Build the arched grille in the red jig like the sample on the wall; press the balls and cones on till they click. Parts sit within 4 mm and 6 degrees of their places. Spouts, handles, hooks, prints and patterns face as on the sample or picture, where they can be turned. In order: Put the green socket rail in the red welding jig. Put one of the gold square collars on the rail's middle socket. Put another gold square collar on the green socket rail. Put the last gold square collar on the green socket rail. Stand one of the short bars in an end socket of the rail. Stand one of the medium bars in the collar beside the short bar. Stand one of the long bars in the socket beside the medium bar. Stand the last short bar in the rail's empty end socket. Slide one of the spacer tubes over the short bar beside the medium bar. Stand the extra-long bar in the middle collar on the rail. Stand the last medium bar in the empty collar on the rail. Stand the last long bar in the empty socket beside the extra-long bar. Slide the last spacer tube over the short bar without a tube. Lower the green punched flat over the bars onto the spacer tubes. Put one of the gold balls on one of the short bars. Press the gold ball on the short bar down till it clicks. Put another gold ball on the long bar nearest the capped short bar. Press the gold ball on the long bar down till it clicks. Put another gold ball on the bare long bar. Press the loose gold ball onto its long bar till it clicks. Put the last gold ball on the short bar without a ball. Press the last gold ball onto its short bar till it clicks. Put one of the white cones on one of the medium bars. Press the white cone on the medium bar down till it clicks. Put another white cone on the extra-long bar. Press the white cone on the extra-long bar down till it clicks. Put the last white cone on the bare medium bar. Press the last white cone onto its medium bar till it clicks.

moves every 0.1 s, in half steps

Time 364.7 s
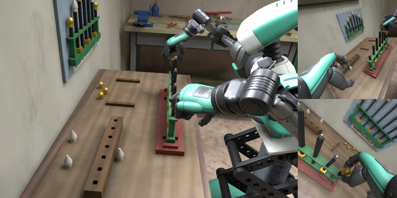C529 R529605532500600500400500496022t515526624i524563626m506565625r490542556l478542551e593590602 L527587388500590544581526448043t515482625i524424626m506425625r490460566l479461560e613599350

R504470502t500498500i500507500r500498506l500499504
R502466501r500499504l500499503
R500472500t500505500i500496500m500497500r500500507l500499506
R500480500t500510500i500490500m500491500
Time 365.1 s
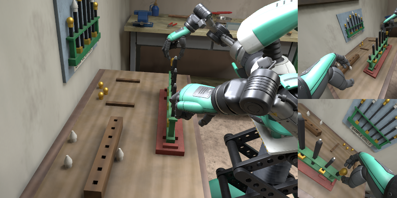C529 R529600532500600500400500496029t515525624i524569626m507569625r490540562l478539555e592589601 L527587388500590544581526448043t515482625i524424626m506425625r490460566l479461560e613599350

R500488500t500512500i500488500m500488500
Rt500505499i500498499m500498499r500500501
Rt500501500i500498500m500498500
Rt500501500i500499500m500499500
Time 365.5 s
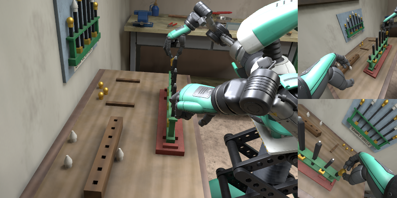C529 R529598532500600500400500496012t515534624i524561625m507562625r490540566l478539559e591588601 L527587388500590544581526448043t515482625i524424626m506425625r490460566l479461560e613599350

Rt500504499i500496499m500496499
Rt500501500i500497500m500498500
Rt500501500i500499500m500499500
Rt500504499i499498500m500498500r500500499l501501499
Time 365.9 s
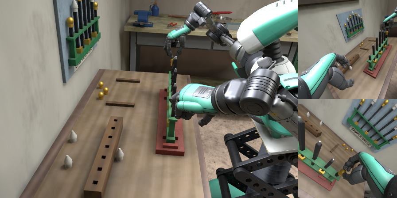C529 R529598532500600500400500496007t515535624i524557625m507558625r490540566l478539559e591588601 L527587388500590544581526448043t515482625i524424626m506425625r490460566l479461560e613599350

Rt500499500i500499500m500499500r499500500l501500501
Rt500503499i500497499m500498499r500500499l501500500
Rt500499501i501501500m500499500r500500501l500500501
Rt500502500i500499500r500501500
Rt500505498i499498499m499497499r500501498l500501498
Rt500500501i500501500m500500501r500500501l501500500
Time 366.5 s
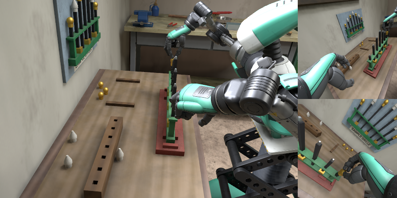C529 R529598532500600500400500496002t515539623i523555625m506556625r490541565l479539559e591588601 L527587388500590544581526448043t515482625i524424626m506425625r490460566l479461560e613599350

Rt500498501r500500501l500500501
Rm500502501
Rm500501500
R500502500
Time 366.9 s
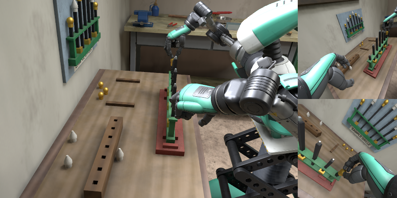C529 R529598532500600500400500496005t515537624i524557625m506557625r490541566l478539560e591588601 L527587388500590544581526448043t515482625i524424626m506425625r490460566l479461560e613599350

hold
R502508501
R502516501e511500505
R502524501
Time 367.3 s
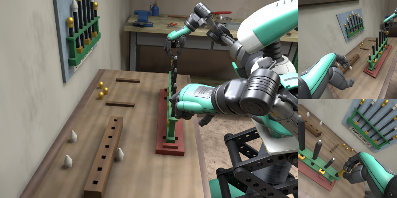C529 R529599532499600500400499497004t515536625i524557625m506555623r490541566l478539560e592588601 L527587388500590544581526448043t515482625i524424626m506425625r490460566l479461560e613599350

R501534503
R499540502t500501500m500504503
R499538502
Rt500502499m500505503
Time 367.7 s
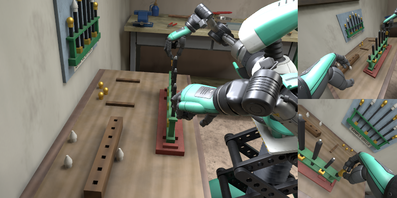C529 R529600532497600499400497497005t515536624i524557625m506555622r490541566l478539560e593588602 L528587388499590544581526448043t515482625i524424626m506425625r490460566l479461560e613599350

Rt501507498i499498499m500502502r500500498l501500499
Rt501512496i499496498m500499501r500500497l501500497
Rt502513496i499495498
Rt501506499i500498500m500500503r500500497l500500497
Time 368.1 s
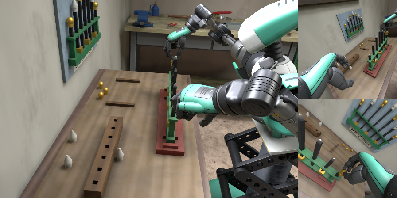C529 R529600532498600499400498497003t515538623i523555624m506557622r490540564l479539557e593589602 L528587388499590544581526448043t515482625i524424626m506425625r490460566l479461560e613599350

Rm500500502r500500497
hold
R499536502
R499540502r500501500
hold
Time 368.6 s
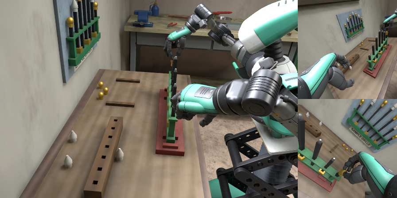C529 R529600532497600499400497497003t515538624i524556625m506557622r490541561l479539556e593589602 L528587388499590544581526448043t515482625i524424626m506425625r490460566l479461560e613599350

hold
hold
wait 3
R499520502t501504499i499500499r500500501
R497498501t501498500i500504500m500504503r500500502l500500502
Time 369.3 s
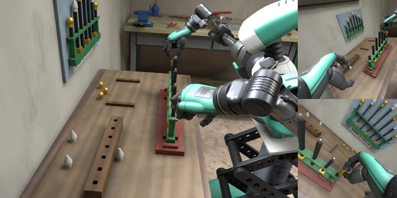C529 R530600532498600499400498497003t515538624i524556625m506557622r490541562l479539556e593589602 L528587388499590544581526448043t515482625i524424626m506425625r490460566l479461560e613599350

R495482502499502497500t500491500i500509500m500508503l500500503
R493472501498504499500t500489501i500509501m500509503r500500502l500500503
R477470507497508501500r500500502
R451482510497512501500m500502500
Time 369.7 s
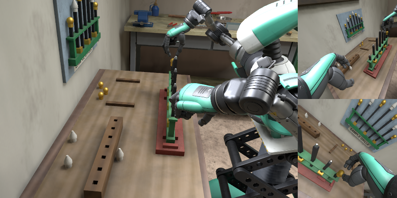C529 R527595533499600498400499499021t515529624i523565625m506566625r490541564l478539559e590587600 L527586388499590544581526448043t515482625i524424626m506425625r490460566l479461560e613599350

R420506516497516501500t500493500i500506500m500506500r500499501
R399526519497516501500t500493500i500507500m500507500r500499501e465504481
R391540522497516501500e466508482
R391544522496516503500e464510479
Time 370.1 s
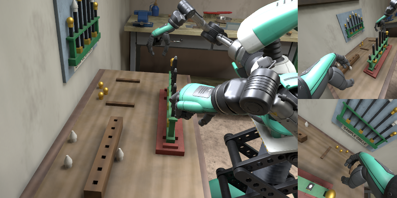C529 R509598537499600496401500510035t515522624i523572625m506572626r490540566l478539559e583587596 L527587388500590544581526448043t515482625i524424626m506425625r490460566l479461560e613599350

R393550521496516503500e459514474
R393552521496516503500e458514472
R393552521496516503500e459514470
R395552522496516503500
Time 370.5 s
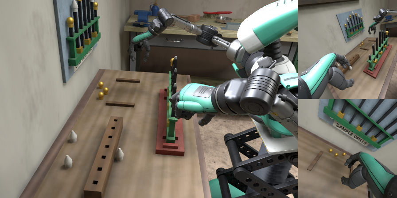C529 R487608541498600494402500521036t515521624i523572625m506573626r490540566l478539559e574590591 L527587388500590543581526448043t515482625i524424626m506425625r490460566l479461560e613599350

R395550522496518503500
R393550521496518503500
R393552521498516504500
R393552521498516504500e451510435
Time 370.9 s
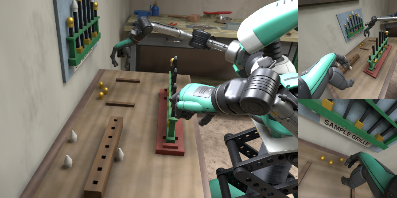C529 R465618545497600491405500533036t515521624i523572625m506573626r490540566l478539559e563593581 L527587388499590543581526448043t515482625i524424626m506425625r490460566l479461560e613599350

R396554520496516503500e449508425
R400554520496516505500e449510415
R420566516498516504500
R442566511498514504500
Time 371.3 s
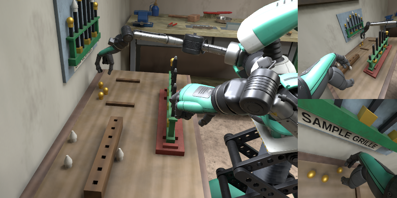C529 R446630549496599489410501543036t515521624i523572625m506573626r490540566l478539559e553595564 L527587388499590543581526448043t515482625i524424626m506425625r490460566l479461560e613599350

R471558506498510504500
R488538503
R497520501
hold
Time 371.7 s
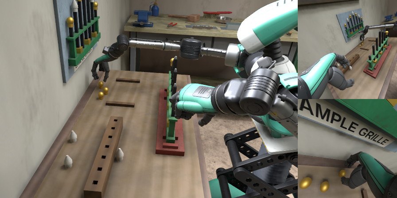C529 R442639550494599488412500547036t515521624i523572625m506573626r490540566l478539559e551599559 L527587388500590543581526448043t515482625i524424626m506425625r490460566l479461560e613599350

hold
hold
hold
R502512501
R503524499500502500500
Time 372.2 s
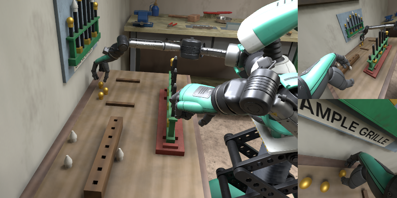C529 R442640550493599488412500547036t515521624i523572625m506573626r490540566l478539559e551599560 L527587388500590544581526448043t515482625i524424626m506425625r490460566l479461560e613599350

R501532498
R500532500t500503500i500497500m500497500
R500526500t500506500i500495500m500495500
R502520501i500495500m500495500
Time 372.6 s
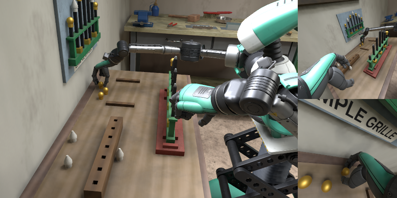C529 R442646550493599488412500548032t515524624i523570626m506571626r490540566l478539559e551602560 L527587388500590544581526448043t515482625i524424626m506425625r490460566l479461560e613599350

Rt500505500i500495500m500494500
Rt500504500i500495500m500494500
Rt500504500i500495500m500494500
R500500500t500504500i500495500m500494500
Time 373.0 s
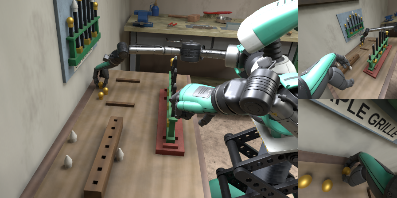C529 R442647550493599489412500548020t515529624i523564626m506564626r490540566l478539559e551603560 L527587388500590544581526448043t515482625i524424626m506425625r490460566l479461560e613599350

Rt500499500m500494500
R500500500t500503499i500498499m500498499
Rt501510497i500497498m500497497r500500498l501500499
Rt501517495i499495498m500496497r500500497l501500497
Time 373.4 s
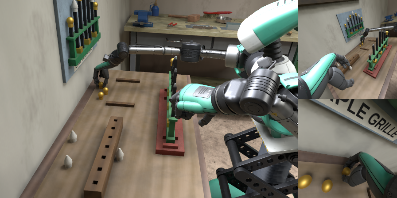C529 R442648550493599489412500548017t515529624i524562625m506561625r490540565l479539559e551603560 L527587388500590544581526448043t515482625i524424626m506425625r490460566l479461560e613599350

Ri499494498
Rt501513496m500494497r500500497
Ri499493498m500493497r500500497l500500498
Rt501511497l500500498
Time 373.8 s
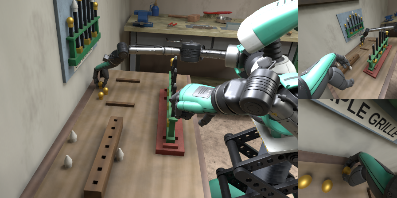C529 R442648550493599488412500548015t515532623i524562625m506562625r490540562l479539556e551603560 L527587388500590544581526448043t515482625i524424626m506425625r490460566l479461560e613599350

R500490500r500500497l500501498
R503474499
R514450493500498500500t501510497i499494498m500494498r500501497l500501498
R533428482500496500500l500501498e517470543
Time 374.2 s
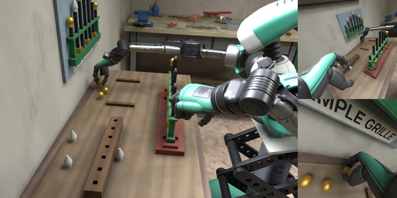C529 R443643549493599489412500547015t515532624i524562625m506562625r491540559l479540554e552601561 L527587388500590544581526448043t515482625i524424626m506425625r490460566l479461560e613599350

R553418472500494500500l500501498e526466558
R571422462500492500500i499495499r499501499l500501498
R579428457500492500500
R581434454499492497500
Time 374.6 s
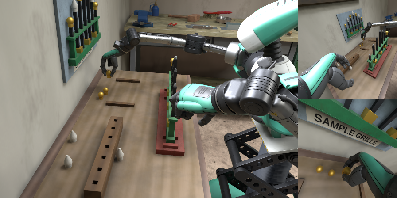C529 R455627542493599489410498543015t515531624i523562625m507562625r490541557l478542551e558595573 L527587388500590544581526448043t515482625i524424626m506425625r490460566l479461560e613599350

R582434452499494497500t501510498r500501499
R584436453499494497500
R585436454499492497500e521472525
R584436453499492497500e519470520
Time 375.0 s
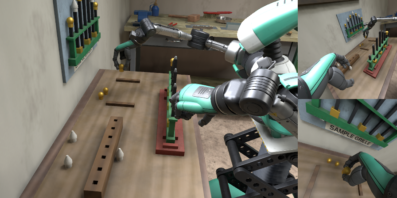C529 R472614533494599488408499539015t515531624i523562625m507562625r490542556l478542551e563591580 L527587388500590544581526448043t515482625i524424626m506425625r490460566l479461560e613599350

R584434453501492498500e516472514
R584434453501494498500e512474508
R584434453499494497500e511472505
R584434453499492497500
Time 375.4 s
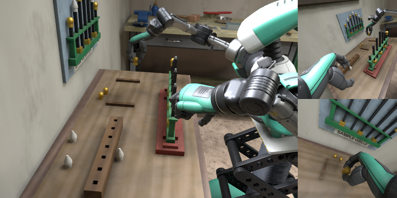C529 R489601523495599488406499535015t515531624i523562625m507562625r490542556l478542551e566586582 L527587388500590544581526448043t515482625i524424626m506425625r490460566l479461560e613599350

R584436453499492497500
R585436451501492498500
R585438451501494498500
R587438450499492497500e506452487 Le499500502
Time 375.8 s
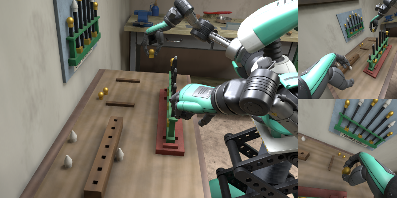C529 R506589514495599489405499530015t515531624i523562625m507562625r490542556l478542551e566580581 L527587388500590544581526448043t515482625i524424626m506425625r490460566l479461560e613599350

R585444449498492499500e523432493
R584450453500494500500e528430493
R574466459501494498500e528440493
R559488468499494497500e519462493
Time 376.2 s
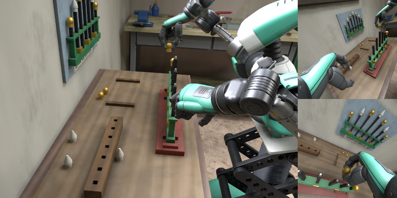C529 R523579504496599489403499525015t515531624i523562625m507562625r490542556l478542551e571567579 L527587388500590544581526448043t515482625i524424626m506425625r490460566l479461560e613599350

R536506479499494497500e509486500
R516518490e501502503
R505520498
R500514500
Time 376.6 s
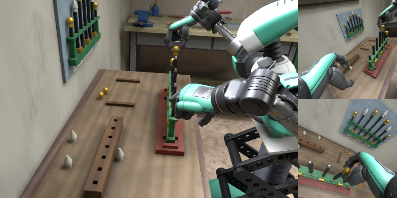C529 R527582501497599488403500523015t515531624i523562625m507562625r490542556l478542551e572566579 L527587388500590544581526448043t515482625i524424626m506425625r490460566l479461560e613599350

hold
hold
Rt502510497r500501500
hold
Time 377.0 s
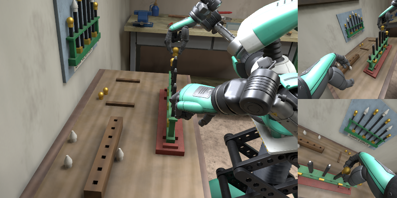C529 R527583501497599488403500523015t515531624i523562625m507562625r490542556l478542551e572566579 L527587388500590544581526448043t515482625i524424626m506425625r490460566l479461560e613599350

hold
hold
R502502501502500501500
R503504499503500504500
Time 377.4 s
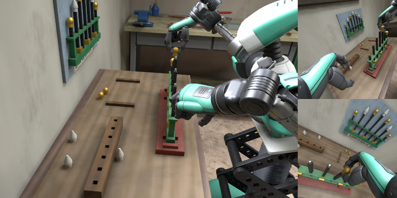C529 R527583501497599488403500523015t516531624i523562625m507561625r490543556l478542551e572566579 L527587388500590544581526448043t515482625i524424626m506425625r490460566l479461560e613599350

R503508499
R502510501
R499510502
R500508500
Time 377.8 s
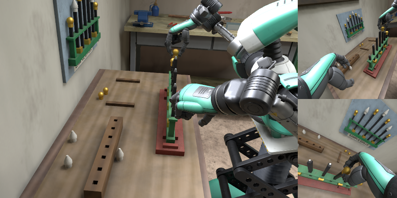C529 R527585501496599489403498523015t516531624i523562625m507561625r490543556l478542551e572567580 L527587388500590544581526448043t515482625i524424626m506425625r490460566l479461560e613599350

hold
hold
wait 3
R500500500
R500504500t500507498i500496499m499496499
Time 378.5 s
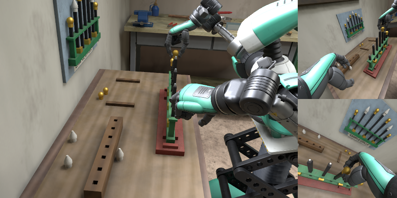C529 R527586501496599489403498523015t516531624i523562625m507561625r490543556l478542551e572567580 L527587388500590544581526448043t515482625i524424626m506425625r490460566l479461560e613599350

Rt500503500i500499500m500499500
R500504500t500499500i500501500m500501500
Rt500499500i500501500
Rt500498500i500502500m500502500
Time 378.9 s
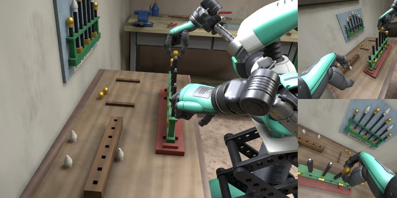C529 R527587501496599489403498523019t516529624i524564626m506563625r490543556l478542551e572567580 L527587388500590544581526448043t515482625i524424626m506425625r490460566l479461560e613599350

R502500501t500498500i500503500m500503500
R502498501t500495500i500506500m500507500r500499501l500499501
R502484501r500498504
R502472501r500499503l501498505
R502468501r500499507l501499504
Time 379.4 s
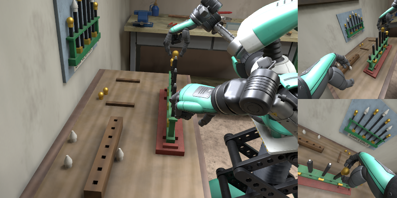C529 R528584501496599489403498523029t516525624i524569626m506569625r490541559l478540553e572566580 L527587388500590544581526448043t515482625i524424626m506425625r490460566l479461560e613599350

R502472501t499504500i500496500m500497500r500499507l501499507
R500480500t499510500i500490500m500491500
R500488500t499512500i500488500m500488500
Rt500504499i499497499m500498499
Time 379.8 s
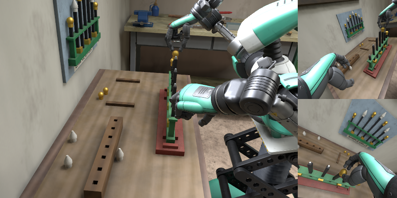C529 R528580501496599489403498523014t515532624i524561626m507562626r490540566l479539559e572565579 L527587388500590544581526448043t515482625i524424626m506425625r490460566l479461560e613599350

Rt501500500i500497500m500498500
Rt500501500i500499500m500499500
Rt500504499i500496499m500496499r500500499
Rt500501500i500497500m500498500r499500500
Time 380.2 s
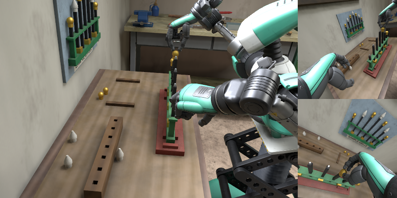C529 R528580501496599489403498523009t515535624i524558625m506559625r490540566l479539559e572565578 L527587388500590544581526448043t515482625i524424626m506425625r490460566l479461560e613599350

Ri500499500
Rt500503499i500498499m500498499r500500499l500500499
Rt500500501i500500499m500498500r501500500l500499500
Rt500502500i500499500m500499500
R500500500t501508498i499496500m499496499r500500499l500500499
R500504500t500501500i500501501m500500501r499500500l500501500
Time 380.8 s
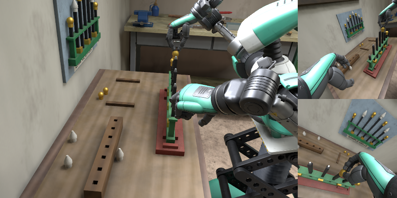C529 R528580501496599489403498523003t515538624i524555625m506557625r491540566l479539559e572565578 L527587388500590544581526448043t515482625i524424626m506425625r490460566l479461560e613599350

R500512500m500500501
R500520500r500500501
R501532503t499497501i500501500m500504502
R499542502t499496501
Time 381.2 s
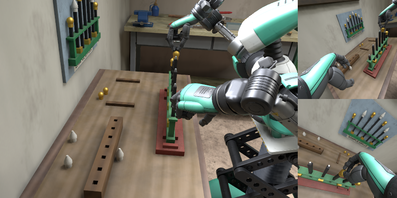C529 R528580501494599489403497523001t516539623i524557626m506554623r490540566l478540559e572566579 L528587388499590544581526448043t515482625i524424626m506425625r490460566l479461560e613599350

R497542501m500505503
R496542500t499494502
Rt499498501i500498500m500502502
Rt500503500i499496499m500500501r500500498l501500498
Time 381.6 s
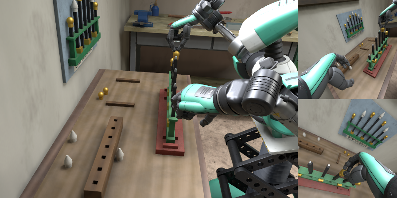C529 R528580501494599488403497523000t516541623i524557625m506556623r490540566l478540559e572566580 L528587388499590544581526448043t515482625i524424626m506425625r490460566l479461560e613599350

Rt501508498i499494498m500497500r500500497
Rl501500497
Rt500502500i500498499m500498501r500500497
Rt500501500r500500497l500500498
